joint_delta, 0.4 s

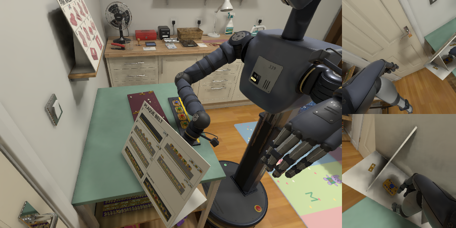R joints 57 13 -86 96 22 -77 73, 503 59 67, 0 -1 -100, 97 23 0, 15, tips 15 25 124, 15 68 126, 6 43 74, -10 40 66, -21 39 60. L joints 84 86 -46 129 88 -93 42, 401 345 426, 0 0 -100, -100 0 0, 96, tips 15 12 123, 21 -106 124, 4 -106 125, -13 -107 122, -28 -104 102. Torso joints 773. Base. Camera 729 474 718, -31 -72 -62, -93 37 3

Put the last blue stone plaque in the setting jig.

R507494509457511533476499t500500500i500499499m500500500r500500500l500500500 B500500500
